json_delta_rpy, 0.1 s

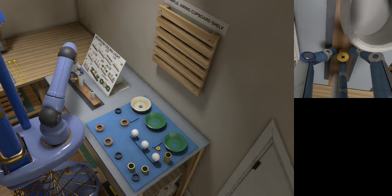R 367 457 50, 1 0 -100, -96 26 -1, 32, tips 0 -24 146, 21 13 147, -21 12 147. Base. Camera -52 -881 1200, 46 54 -70, 81 -58 8

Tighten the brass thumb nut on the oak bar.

{"arm": {"position": {"x": -0.2, "y": -0.1, "z": 0.4}, "rotation": {"roll": -0.1, "pitch": 0.0, "yaw": 12.0}, "grip": 0.22, "index": {"index_x": -1.4, "index_y": -1.0, "index_z": 0.0}, "middle": {"middle_x": 1.4, "middle_y": -1.0, "middle_z": 0.0}}}
